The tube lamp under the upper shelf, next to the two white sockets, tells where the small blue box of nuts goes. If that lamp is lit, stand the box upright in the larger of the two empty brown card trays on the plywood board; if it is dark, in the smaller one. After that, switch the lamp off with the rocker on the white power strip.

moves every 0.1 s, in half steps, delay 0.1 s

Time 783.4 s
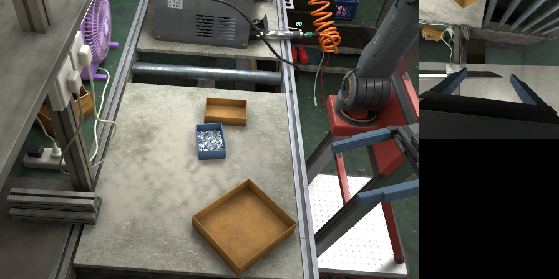C548 R572665373404524487510488401128e638622485

hold
R493510512496502496500
R484524531491508489500
R472538554487512481500
R465552568484516475500
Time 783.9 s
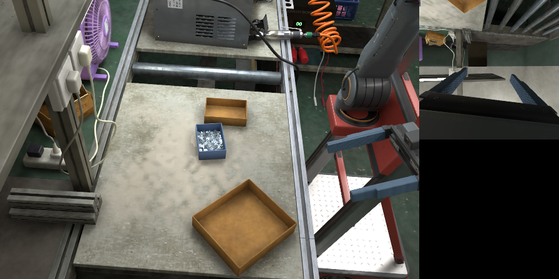C548 R569668378405528489506483402128e638621486

R461558577480518473500
R460562579480518471500
R460560581480518471500
R461560577480518471500
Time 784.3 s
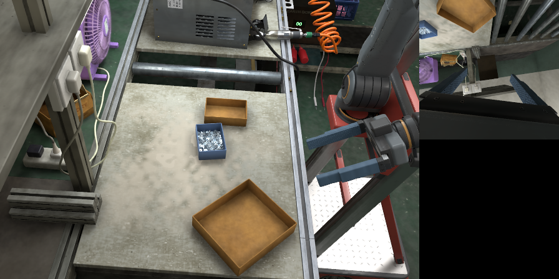C548 R562679391410543494492472404128e636620496

R461562577478520470500
R463560578478520470500
R465560576480518471500
R465560576480518471500
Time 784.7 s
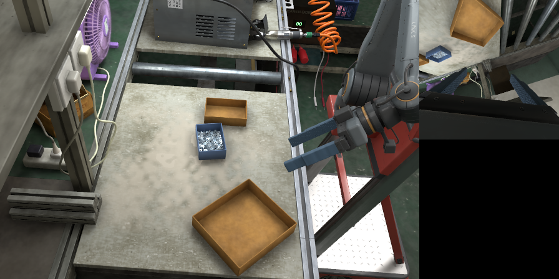C548 R554692408420560498473460412128e637619507

R463560576480518471500
R463558578480518471500
R465558576480518471500
R465558576480518471500
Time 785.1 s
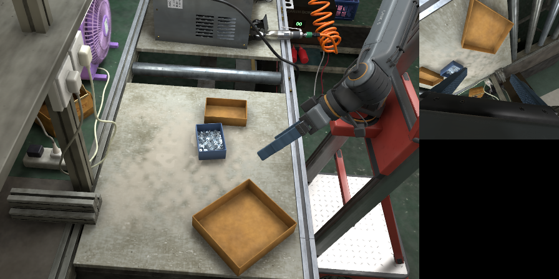C548 R545706426436577496451455425128e641619514

R465558572480518473500
R465558574480520473500
R465556574480518471500
R463558574480518471500
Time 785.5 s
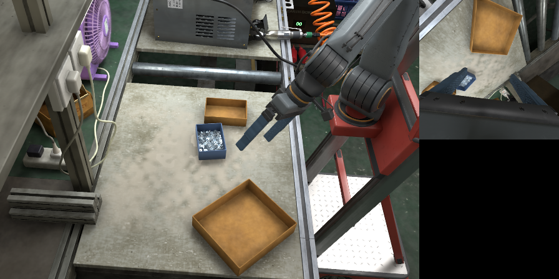C548 R538718441452587491433457440128e645619515

R465554572480518473500
R465556572480518473500
R465554572480518473500
R463556570480518471500
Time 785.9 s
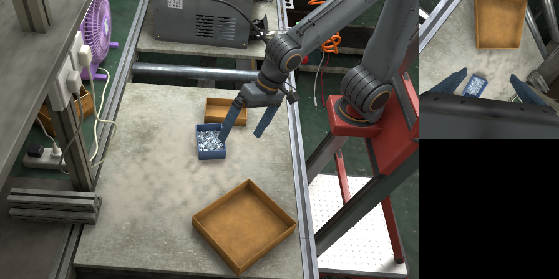C548 R530730456469593482418464455128e640619509

R465554570480520471500
R463556570480520471500
R463552570482518473500
R463554570482518473500
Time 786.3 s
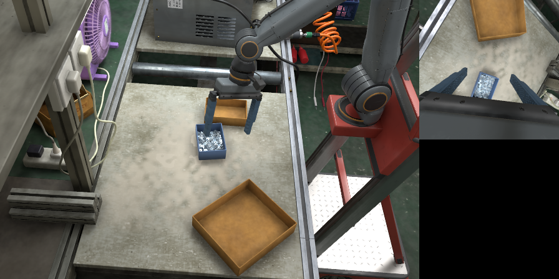C548 R523741471486595471407478472128e624620505

R463550570480518473500
R463550568480518473500
R468544560484516477500
R477534547487512483500
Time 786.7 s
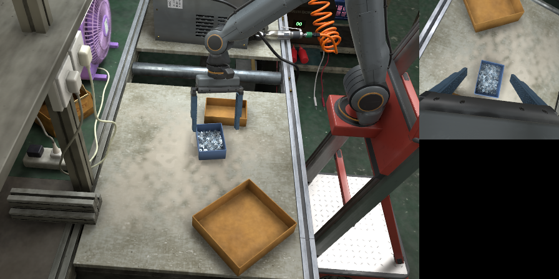C548 R515752485500591458401494486128e603625509

R486522529493508489500
R493510512
R498502502
hold
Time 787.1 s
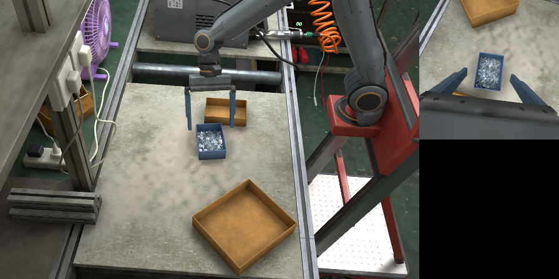C548 R512756490504588453400500491128e592629513

hold
R500514494
R501540484
R500558476
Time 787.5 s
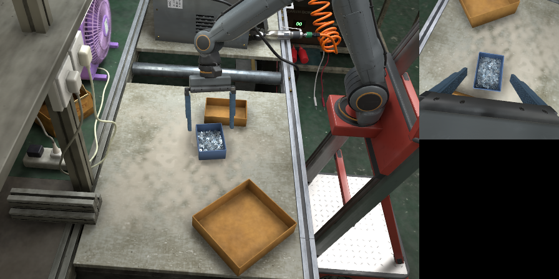C548 R512758490504588454400500491128e592629513

R502562474500500500460
R502550476500500500460
R501540482500500500460
R501522490
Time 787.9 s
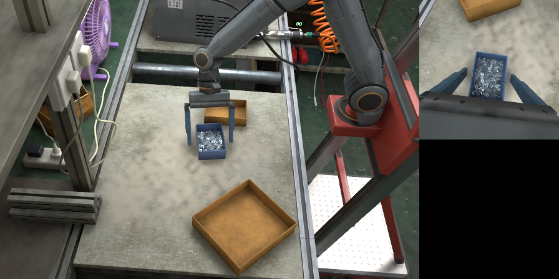C548 R512769485504588454400500491128e585633512

R500510496
R500500500500500500460
R500500500500500500460
R500500500500500500490
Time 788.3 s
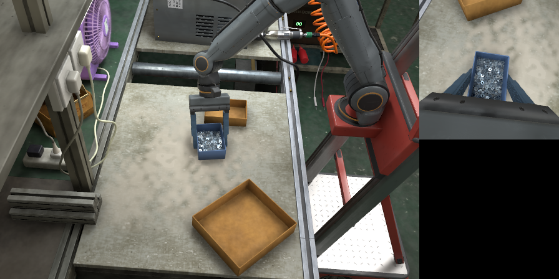C548 R512771484504588453400500491090e583634511

R500500500500500500490
R500500500500500500490
hold
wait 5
R500482500
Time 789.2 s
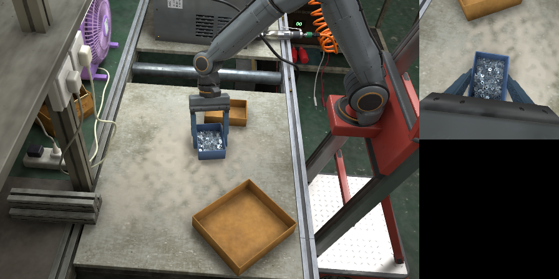C548 R512771484504588453400500490090e583634511

R500460500
R500428496500502500500
R503408490500504500500
R508408464500512500500
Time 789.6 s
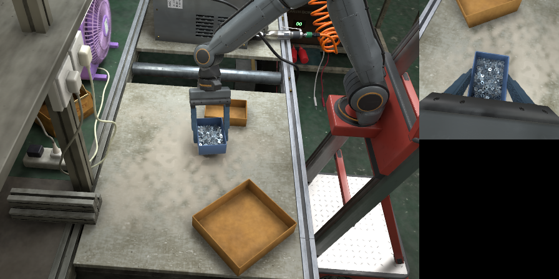C548 R512764484504588454400500491090e588631511

R515428435500522500500
R524462407500530500500
R529488400500534500500
R531502394498536498500
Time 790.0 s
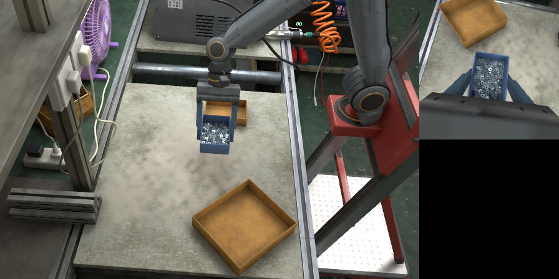C548 R516750469495589454401499510090e603625506

R529502396498534498500
R529500396500534498500
R529500396500536500500
R529502396500536500500
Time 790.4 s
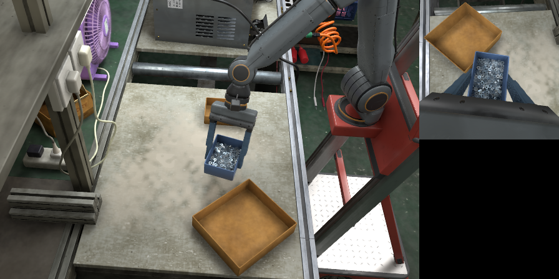C548 R521751449484589457406500533090e612622501

R529502398498534500500
R529502402498532498500
R528502408500530498500
R524502413500528500500
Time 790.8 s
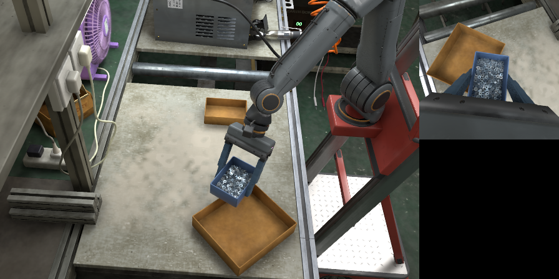C548 R527752426472589463420500560090e616622495

R522498417498526500500
R521498425496524500500
R521498435498522500500
R518500449498516500500
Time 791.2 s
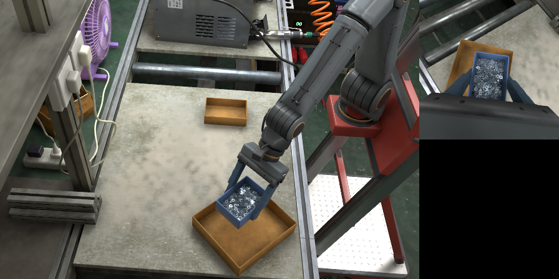C548 R531753409465588469433499575090e616623488

R510498471498508500500
hold
hold
hold
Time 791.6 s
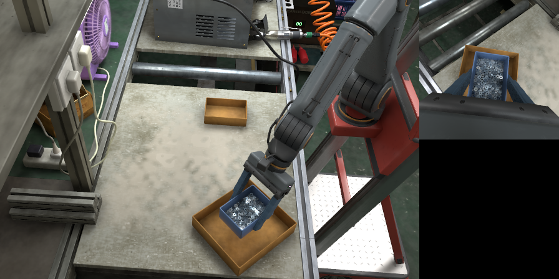C548 R533753404463588471438500578090e616624484

hold
hold
hold
hold
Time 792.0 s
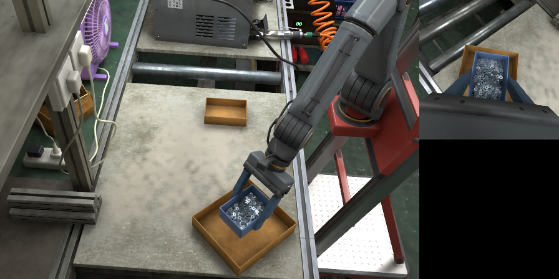C548 R533753404463588471438500578090e616624484

hold
R498516500
R496536500
R494556500
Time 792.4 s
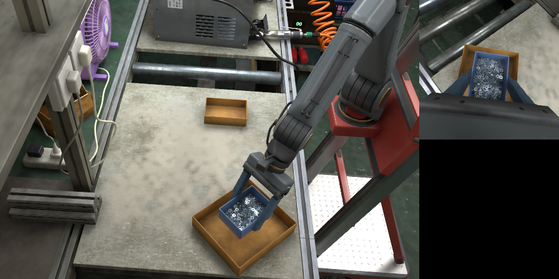C548 R533755404463588471438500578090e615624484

R492560499
R492554499
R496538500
R498526500
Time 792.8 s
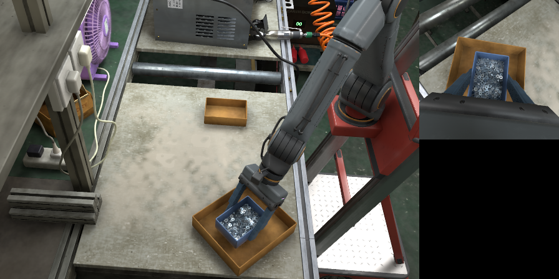C548 R531766404463588471438500578090e608628477

R498524500500500498526
R498514500
hold
hold
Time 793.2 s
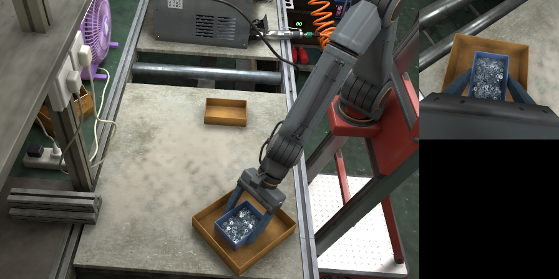C548 R530771403463588470437501578105e606629475

hold
hold
hold
hold
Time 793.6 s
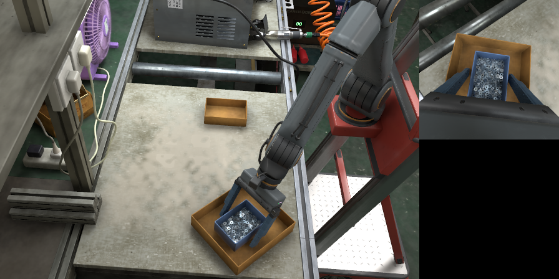C548 R530771403464588471438500578116e606629475

hold
R502486500
R500462502500502500500
R498430502
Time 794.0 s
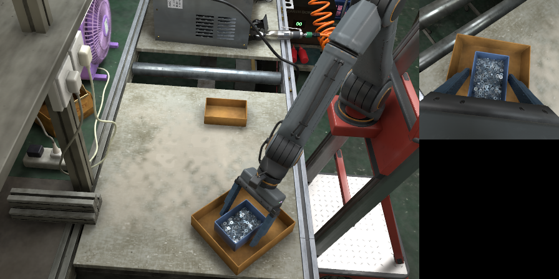C548 R531769403464589471438501578116e606629475

R489414509500502500500
R468420530496508498500
R442442552494514494500
R423466565492518493500
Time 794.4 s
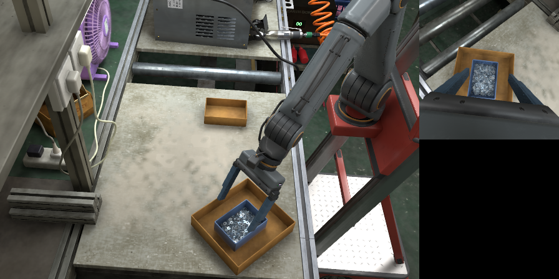C548 R526753408463588471441502581116e613625483

R419484571492520493460
R415494574490520493460
R415496574490520495460
R415498574492520495500
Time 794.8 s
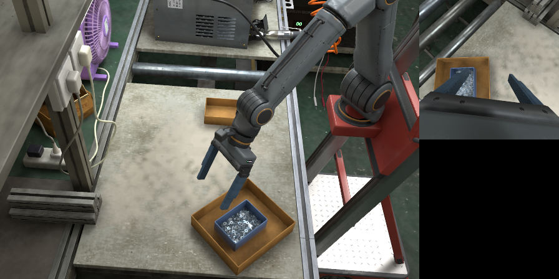C548 R509749423464588470453511587110e608625488

R417498574492522495460
R415498574492522493460
R415498574492520493460
R415498574492520495460
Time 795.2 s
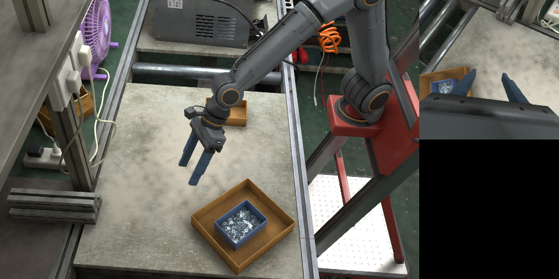C548 R491749438464588470467518593070e600627492

R415498574490520495460
R417498572490520495462
R415500574492522493500
R413498572492522495500
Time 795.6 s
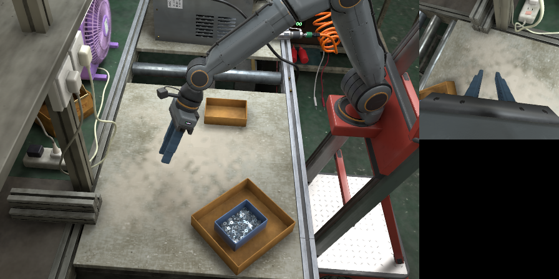C548 R474749454463587469481526595035e589631495

R411500570490520495500
R409500564490520495500
R408500560490520495500
R402502557488522495500
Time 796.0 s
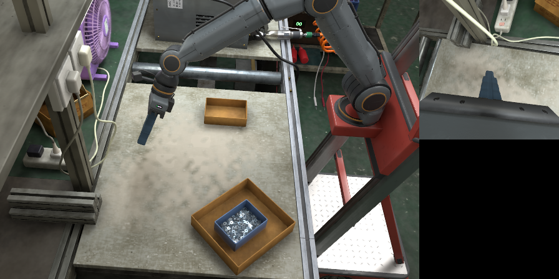C548 R458748466463587468494532595000e577638500

R398504551488522497500
R393508539488520499500
R392508525486520499500
R392514499484518501500
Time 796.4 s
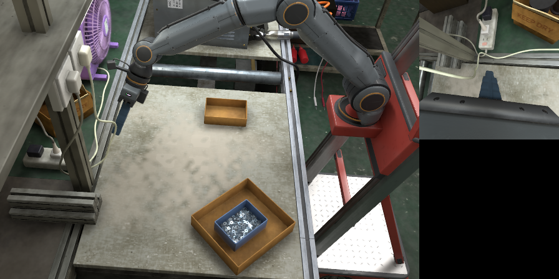C548 R437749477461586467509540591000e563650504

R398518473486514505500
R405520449485510509500
R414520436487508509500
R434516441489506509500
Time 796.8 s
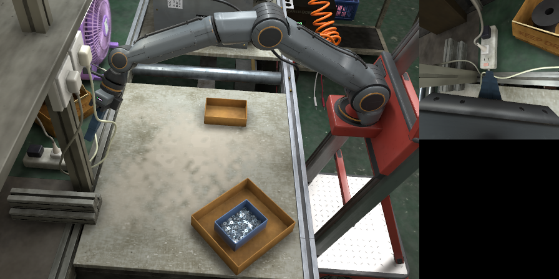C548 R414753472455581461518551584000e549668504

R453514453491504507500
R474504476
R489502489
hold
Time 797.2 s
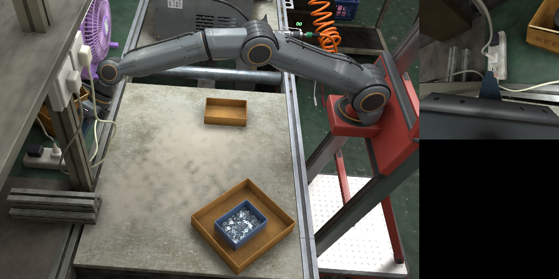C548 R405756464452578459519555582000e542680501

hold
R496510504498500502500
R489520509
R491526509
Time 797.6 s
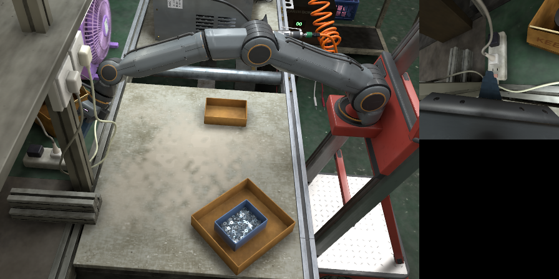C548 R404757464451577458518556581000e542680501

R496518504
R500516500
R500514500
R500508500
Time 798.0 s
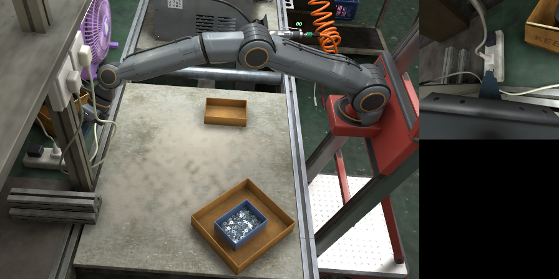C548 R403761465451576458518556581000e541683501

hold
hold
hold
R506482504
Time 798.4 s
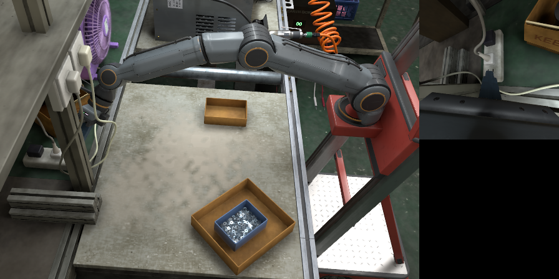C548 R403761465451576458518556581000e541683501

R515462513
R534446530502500498500
R551450544504500494540
R564454555507500492540
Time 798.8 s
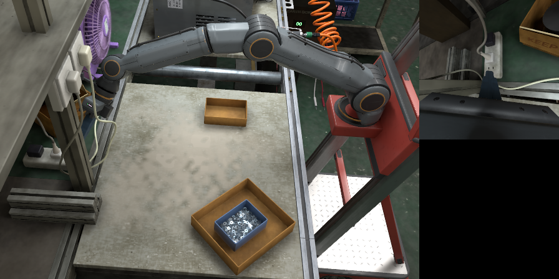C548 R408754470452577459519555581000e544676503

R570464559509500491540
R572466563509500491540
R572468563509498491540
R570470561507498488540
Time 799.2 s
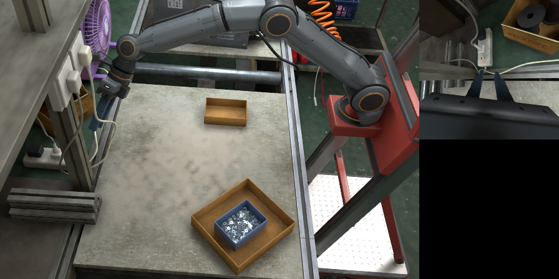C548 R423746482456582463521550584042e554660507

R566472557507500488540
R551476544507500492540
R538482533504500494537
R521492517
